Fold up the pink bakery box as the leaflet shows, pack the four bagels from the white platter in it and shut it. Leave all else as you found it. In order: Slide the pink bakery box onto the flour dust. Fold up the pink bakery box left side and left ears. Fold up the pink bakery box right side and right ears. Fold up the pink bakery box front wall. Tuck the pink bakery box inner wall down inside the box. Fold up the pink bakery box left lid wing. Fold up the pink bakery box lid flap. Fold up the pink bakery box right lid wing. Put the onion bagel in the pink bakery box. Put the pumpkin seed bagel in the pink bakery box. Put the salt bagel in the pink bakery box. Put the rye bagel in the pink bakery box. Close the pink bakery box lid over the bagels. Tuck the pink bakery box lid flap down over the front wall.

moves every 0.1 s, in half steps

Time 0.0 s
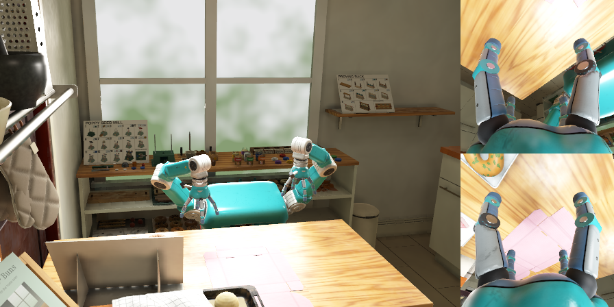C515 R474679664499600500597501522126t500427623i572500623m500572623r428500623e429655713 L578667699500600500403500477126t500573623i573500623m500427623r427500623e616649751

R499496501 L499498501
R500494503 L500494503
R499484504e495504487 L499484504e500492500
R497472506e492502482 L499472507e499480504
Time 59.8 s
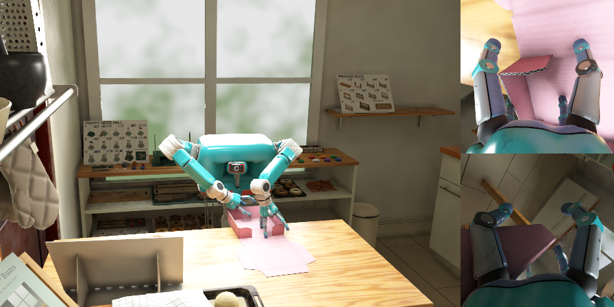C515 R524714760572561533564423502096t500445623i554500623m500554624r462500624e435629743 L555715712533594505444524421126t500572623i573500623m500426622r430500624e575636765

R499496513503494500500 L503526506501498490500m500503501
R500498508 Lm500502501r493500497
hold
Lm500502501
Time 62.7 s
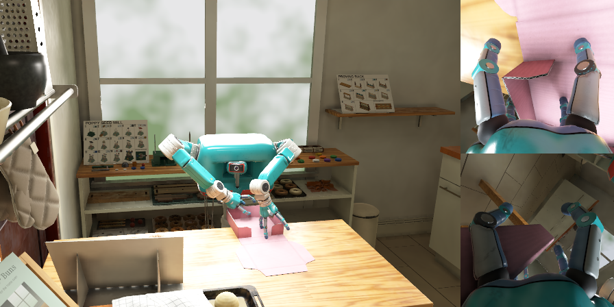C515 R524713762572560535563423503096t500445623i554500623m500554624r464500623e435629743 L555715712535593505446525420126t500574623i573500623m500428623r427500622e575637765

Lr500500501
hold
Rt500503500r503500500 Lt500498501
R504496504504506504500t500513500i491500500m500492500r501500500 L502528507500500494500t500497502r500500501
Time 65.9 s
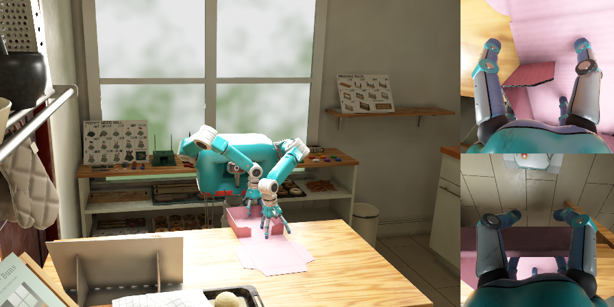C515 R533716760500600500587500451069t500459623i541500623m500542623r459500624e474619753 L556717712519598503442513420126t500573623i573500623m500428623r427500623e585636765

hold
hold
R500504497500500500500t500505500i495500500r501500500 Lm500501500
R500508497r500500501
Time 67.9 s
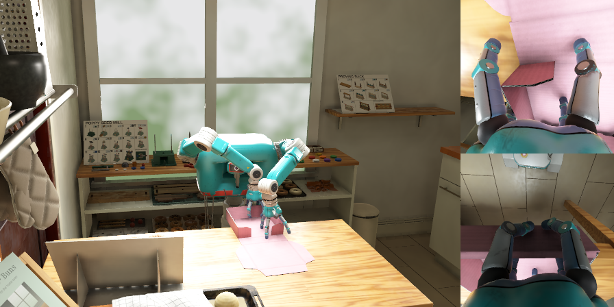C515 R533717758500600500587500451045t500484623i518500623m500542623r458500624e474621752 L556717712519598503442513420126t500573623i573500623m500427623r427500623e585636765

Rt500505500i495500500 Lm500502501
Rt500505500i494500500
Rt500501500i494500500
R499498499i494500500 Lr502500501
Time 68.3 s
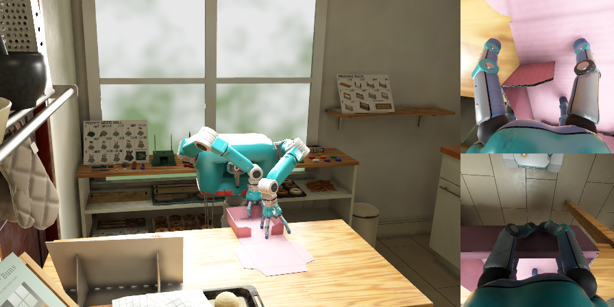C515 R533717759500600500587500451041t500487624i513500624m500542624r457500624e474621752 L556717712519598502442513420126t500573623i573500623m500427623r427500623e585635765

Rt500501499i497500499
Rt500510495i489500493m500487497r513500497
Rt500517490i479500485m500475493r525500493
Rt500519489i476500483m500472492r528500492 L499518507m500503500
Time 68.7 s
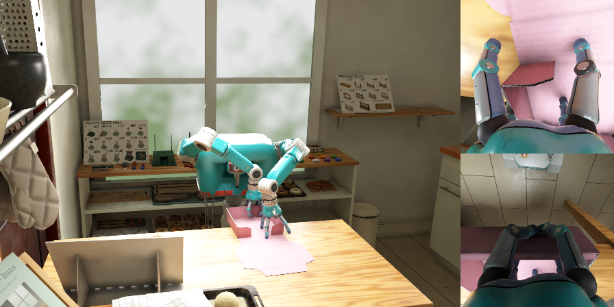C515 R533718759500600500587500451023t500493621i507500621m500530621r470500621e474621752 L556717712519598503442513420126t500573623i573500623m500427623r427500623e585636765

Rt500517489i477500483 L500510508t500492502
Rt500516489i478499483m500490497r510499497 L499500507
Rt500518489i475500483m501489496r510499496 L499488507501500490500r501500501
Rm501489496r510499496 L499468507504494484500m500499500
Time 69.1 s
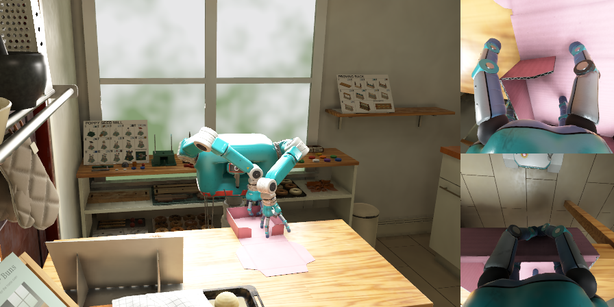C515 R533718758500600500587500451012t500495621i505500620m500521619r480500619e474621752 L556715713523597504443516419123t500566625i573500623m500430623r428500624e584635765

Rt500516492i479500487m501492498r507499498 L496452504505488480500t500501500m500498500r499500500
Rt500516491i478500486r507499498 L493454505503486479500t500506498m500498500
Rt500516490i478500484m501492497r508499497 L493466505503486479500t500507498r499500499
R503498497t500517489i477500483m501490496r509499496 L496482502
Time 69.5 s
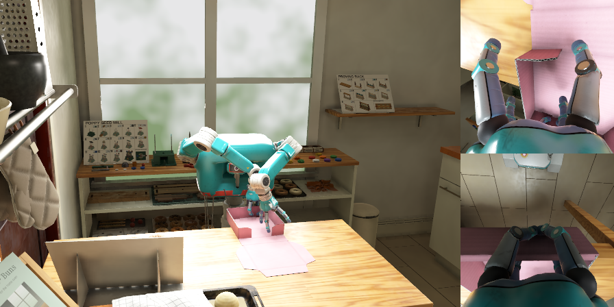C515 R533717758500600500587500451012t500495622i505500622m500521620r479500619e474621752 L555707714537593509455526415126t500571623i573500623m500428623r428500624e575633766

R504498490500502500500t500517488m501490495r509499496 L496494499501498496500
R506498481500504500500t500518488i476500482m501489495r510499496 L497500494501502499500
R509498473500504500500i476500481r510499495 L495502493500506500500
R510498466500506500500t500518487i475500481m501489495r511499495e503510497 L495502493500506500500
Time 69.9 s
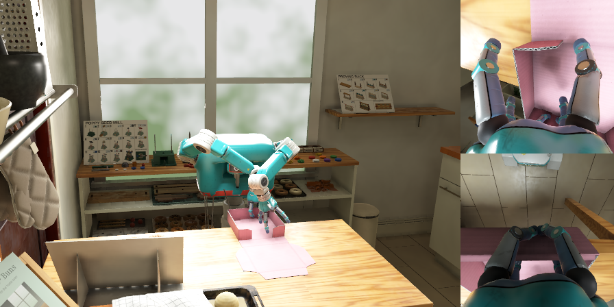C515 R535717753500600501586500449012t500495622i505500622m500520619r480500619e474623751 L554708712537592509453527416126t500573623i573500623m500428623r427500623e573635765

R510498466500506500500r511499495 L501500493500506500500
R510498466500506500500m501489495r511499495 L508500494500506500500
R509498470500506500500m501489495r511499495 L514500497500506500500
R507498477497504500500m501489494 L514502499500504500500
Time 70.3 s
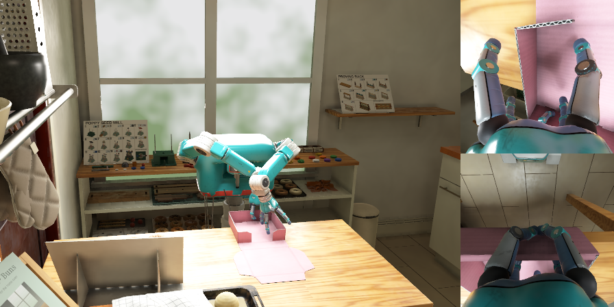C515 R537718746500600501583500445012t500495622i505500622m500520619r480500619e474626750 L556708711538592507450527418126t500573623i573500623m500428623r427500623e573636765

R505498486m501489494r511499495 L508500500
R501498493500502500500m501489494r511499495 L503498500500502500500
Rm501489495r511499495
Rm501489495r511499495
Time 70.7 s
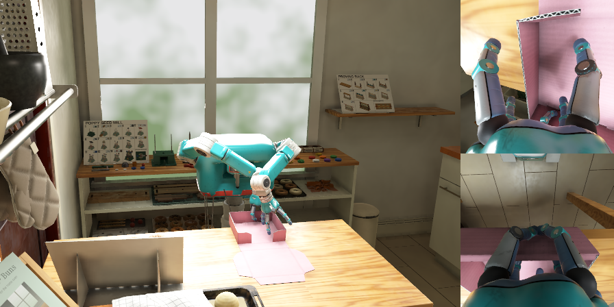C515 R537718744500600501583500444012t500495622i505500622m500520619r480500619e475627749 L557708711538592507449527418126t500573623i573500623m500428623r427500623e574636765

Rm501489495r511499495
Rm501489495r511499495
Rm501489495r511499495
R500496503m501489495r511499495 L500496503
R499496504m501489495r511499495 L499496504
Rm501489495r511499495
Rm501489495r511499495
Rm501489495r511499495
Rm501489495r511499495
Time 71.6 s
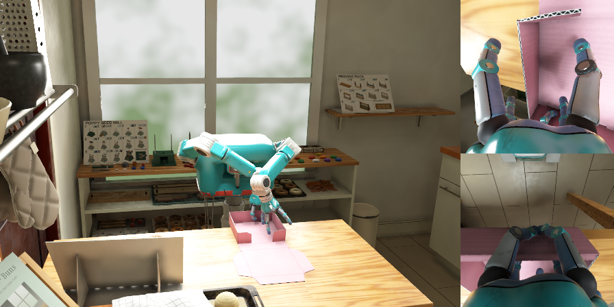C515 R537717744500600501583500444012t500495622i505500622m500520619r480500619e474627750 L557708711538592507449527418126t500573623i573500623m500428623r427500623e574635765

Rm501489495r511499495 L501504501
Rm501489495r511499495 L506516497
Rm501489495r511499495 L506526497
Rm501489495r511499495 L503528500
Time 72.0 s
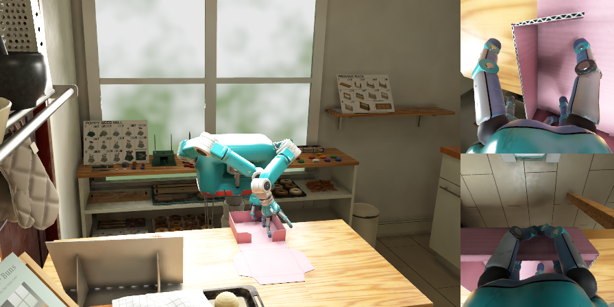C515 R537717744500600501583500444012t500495622i505500622m500520619r480500619e474627750 L558713710538592507449527418126t500573623i573500623m500428623r427500623e574638765

Rm501489495r511499495 L501528501
Rm501489495r511499495 L500528500
Rm501489494 L500528503500498500500
Rm501488494 L500528503
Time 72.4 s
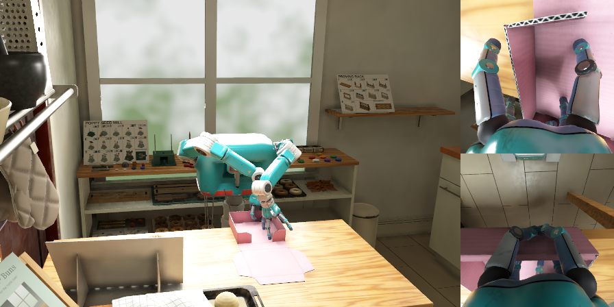C515 R537717744500600500583500444012t500495622i505500622m500520619r480500620e475627749 L558715710536593506448525418126t500572623i573500623m500428623r427500623e575640764

Rm501488494 Lt500501500
Rm501489494
Rm501489494 Lr501500501
Rt500510494i486500491m501494497r506500497
R502496504500498500500t500499500i499500500m500499500r501500500 Lt500502499
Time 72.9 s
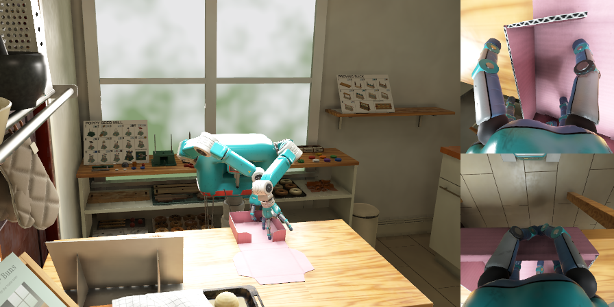C515 R537717744500600500583500444012t500495622i505500622m500520619r480500620e475627749 L558715710535594506448524418126t500572624i573500623m500428623r427500623e576639764

R502496507t500498500i501500500m500501500r499500500
R500496508t500498500i503500500m500502500r498500500
R501496511t500497499i503500499m500503500r497500500
R501496514t500489500i512500500m500509501r491500501 Lt500503499
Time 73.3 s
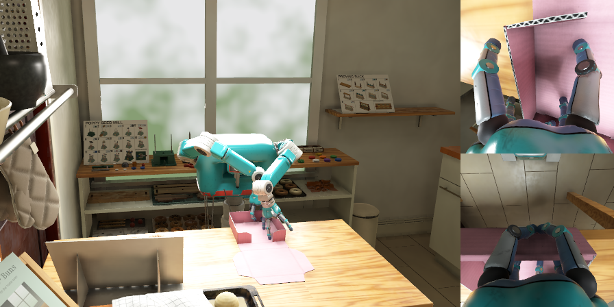C515 R537717745500600500583500444019t500492623i508500622m500524620r476500621e475626750 L558715710534594506448524418126t500572623i573500623m500428623r427500623e576639764

R499498516t500479501i522500501m500521502r479500502
R498498514t500471501i530500502m500533501r468500501
R499498510t500469500i532500501m500543497r458500497
R500498506t500472499i529500500m500544492r456500492
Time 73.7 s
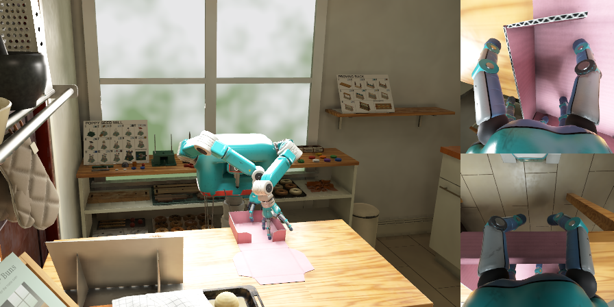C515 R537717747500600500583500445066t500468624i530500624m500548623r452500623e475625750 L558715710534594506448524418126t500572623i573500623m500428623r427500623e576639764

R500498506i520500499m500535490r465500490 Lt500503499
Rm500522491r479500491
R500498503t500497500m500505498r492500496 Lr501500501
R500498503m500488506r501500501 Lt500504499
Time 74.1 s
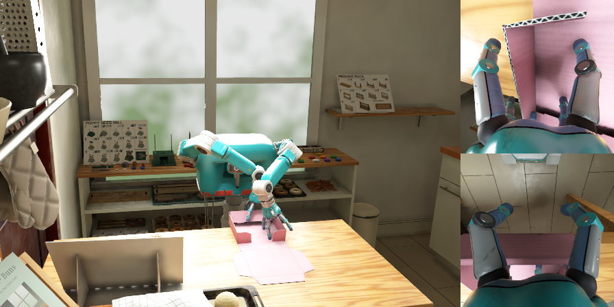C515 R537717749500600500583500444126t500445623i554500623m500587614r412500613e475625750 L558715710535594506448525418126t500572623i573500623m500428623r427500623e576639764

R503498503m500483508r515500508
R502498504m500480509r520500509
Rm500481507r520500507 Lr501500500
R499498504m500483506r516500505
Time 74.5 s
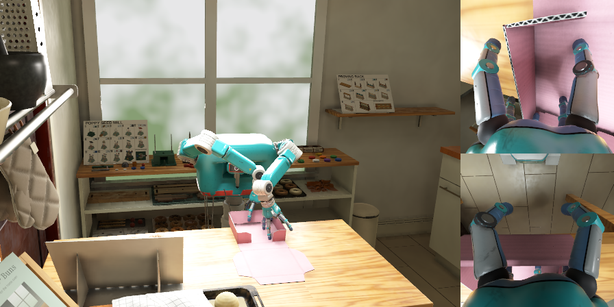C515 R537716750500600500583500444115t500445623i554500623m500573621r426500621e475625751 L558715710534594506448524418126t500572624i573500623m500428623r427500624e576639764

Rm500486504r513500503
R500498503m500488503r510500502 Lt500505498
R500500506r509500502
R499500507m500492502r508500502 Lt500505497
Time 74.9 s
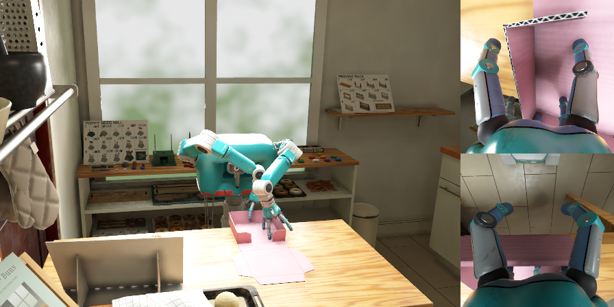C515 R537716750500600500583500444107t500445623i554500623m500566624r434500622e475624751 L558715710534594506448524418126t500572624i573500623m500428623r427500623e576639764

R499498507
R499498507m500493502r508500502
R500498508
R501498511m500494502 Lt500505498r502500500
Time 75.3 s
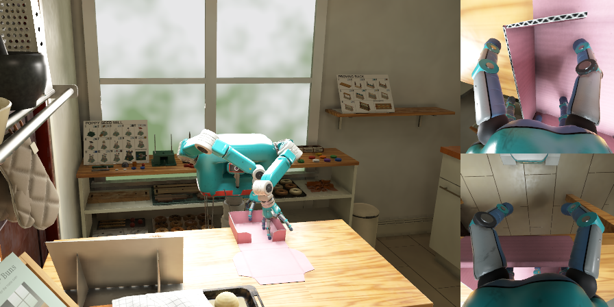C515 R537716751500600500583500444107t500445623i554500623m500566624r434500623e475624751 L558715710534594506448525418126t500572623i573500623m500428623r427500623e576639764

Rr509500502
R500496508m500494501
Rm500494501 Lr502500501
Rr510500502 Lt500506498
Rm500495501
Rr511500502 Lr503500502
hold
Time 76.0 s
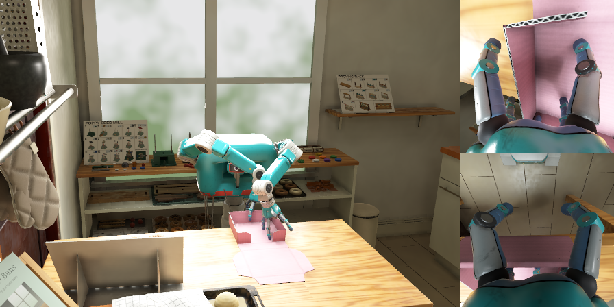C515 R537716751500600500583500444108t500445623i554500623m500567624r434500623e475624751 L558715710535594506448524418126t500572623i573500623m500428623r427500623e576639764

Rm500495501
Rm500496501r512500503
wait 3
Rr513500502 Lt500506498
Rm500497500 Lr503500502
hold
Rr513500502
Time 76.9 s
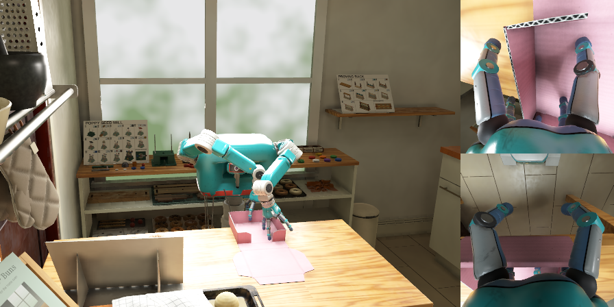C515 R537716751500600500583500445108t500445623i554500623m500567623r434500623e475624751 L558715710534594507448525418126t500575623i573500623m500428623r426500623e576639764

hold
Rm500497501 Lr504500501
Lt500502499
Rm500498501r514500502
Lt500501499
Lt500500499
Lr505500502
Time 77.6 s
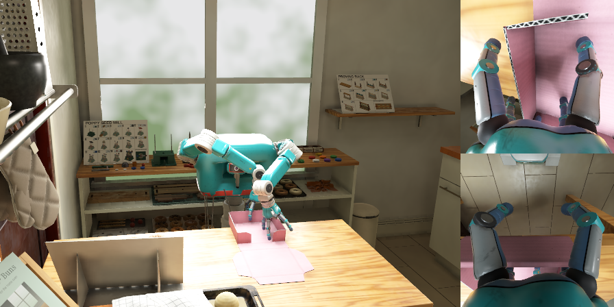C515 R537716751500600500583500445109t500445623i554500623m500568623r434500623e475624751 L558715710534594507448525418126t500576622i573500623m500428623r426500623e576639764

Lt500499500
Rr514500502
L497524503500498492500t500498501
Lt500497502r506500502
Rm500498501r515500502
Lt500496502
hold
R503498508 Lt500496502r507500503
Re506494505
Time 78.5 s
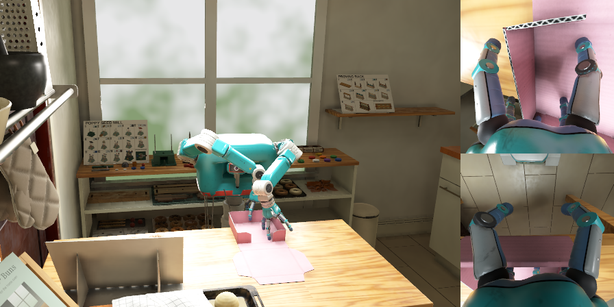C515 R537716751500600500583500445109t500445623i554500623m500568623r435500623e475624751 L558715710534594506448525418126t500575622i573500623m500428623r426500622e576639764

Lt500496502
Lt500496502
Lt500495502
Rm500499500 Lr508500503
Rr516500501
hold
Rr516500502 Lt500494501
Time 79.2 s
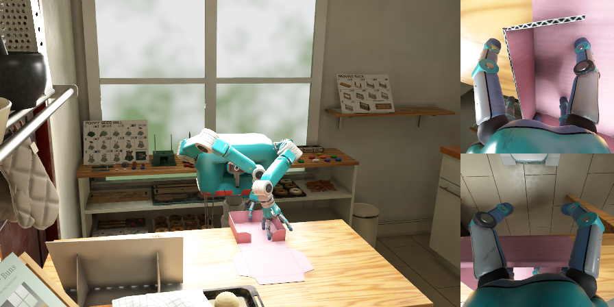C515 R537716751500600500583500445109t500445623i554500623m500568623r435500622e476623752 L558715710534594506447524418126t500574623i573500623m500428623r426500623e576639764

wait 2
Lt500494502r509500503
Rr516500503
Lt500493503r509500504
Rr517500503
hold
Rm500499500 Lt500492503r510500503
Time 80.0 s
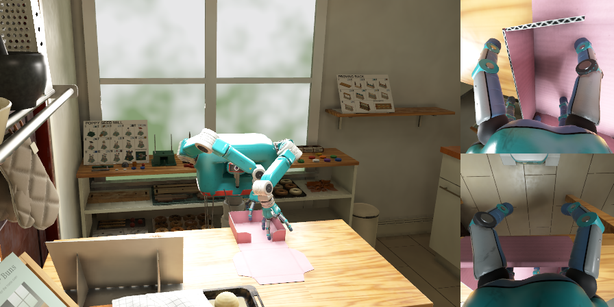C515 R537716751500600500583500445109t500445623i554500623m500568623r435500623e476623752 L558715710534594506447525419126t500574623i573500623m500428623r427500623e576640764

Lr510500503
hold
Lt500492503
hold
hold
Lt500492503
Lr510500504
hold
Rr518500503 Lt500491503r511500504
hold
Rm500499501
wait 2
Rm500499500
hold
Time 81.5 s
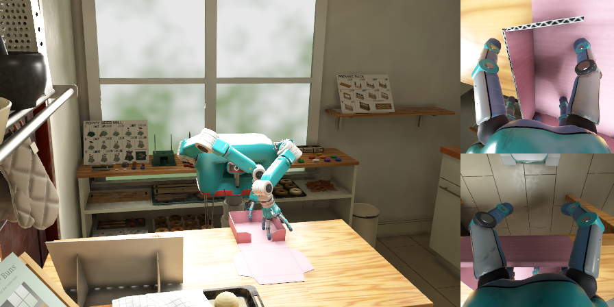C515 R537716751500600500583500445109t500445623i554500623m500568623r435500623e476623752 L558715710534594506448524418126t500573623i573500623m500428623r427500623e576639764

Lr511500503
Lt500491504
hold
L502526507
Lr511500504
Lt500492502
R502498507
hold
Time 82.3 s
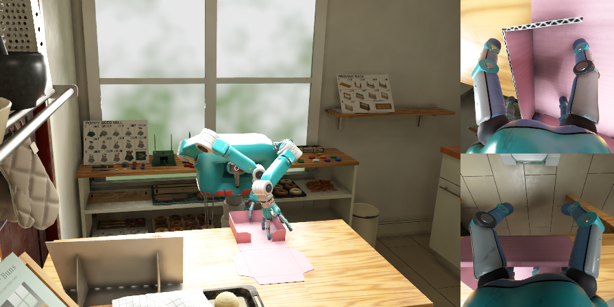C515 R537716751500600500583500445109t500445623i554500623m500568623r435500623e476623752 L557715710534594506448524418126t500572623i573500623m500428623r427500623e576639764

Rr518500502 Lt500492502
hold
hold
Lt500493502
hold
Rr517500502
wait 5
Lr510500504
Lt500493503
hold
hold
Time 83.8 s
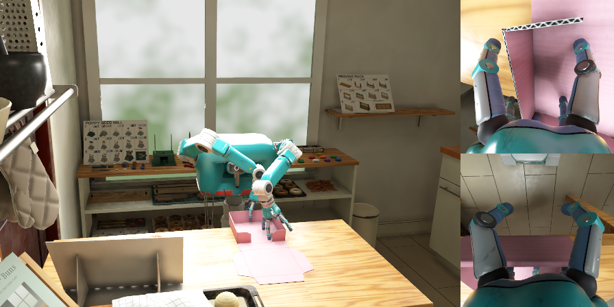C515 R537716751500600500583500445109t500445623i554500623m500568623r435500623e476623752 L557715710534594506448524418126t500572623i573500623m500428623r428500624e576640764

hold
hold
Rr516500502
Lt500494502r510500503
hold
hold
Lr509500503
hold
Rm500498501 Lt500495502
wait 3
Lt500495501
hold
Lt500496501
Lr509500503
hold
Rm500498500
hold
